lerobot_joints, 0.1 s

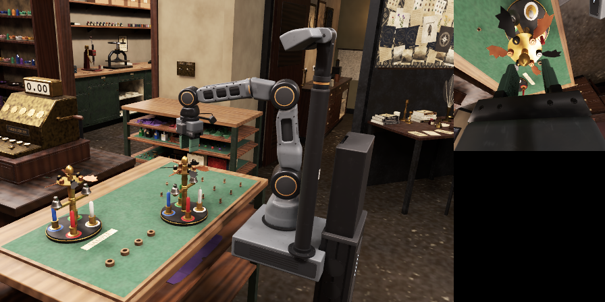R joints -15 -1 103 0 78 123, 420 94 301, 1 0 -100, -95 31 -1, 42. Torso joints 526. Base. Camera -301 1276 731, 41 -86 -30, -90 -44 4
{"j1.pos": -14.6, "j2.pos": -0.5, "j3.pos": 102.5, "j4.pos": 0.2, "j5.pos": 77.6, "j6.pos": 122.8, "grip.pos": 45, "t1.pos": 525.7, "forward.pos": 0.0, "left.pos": 0.0, "turn_left.pos": 0.0}

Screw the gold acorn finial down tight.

{"j1.pos": -14.8, "j2.pos": -4.4, "j3.pos": 102.6, "j4.pos": 0.2, "j5.pos": 81.5, "j6.pos": 123.0, "grip.pos": 64, "t1.pos": 525.7, "forward.pos": 0.0, "left.pos": 0.0, "turn_left.pos": 0.0}
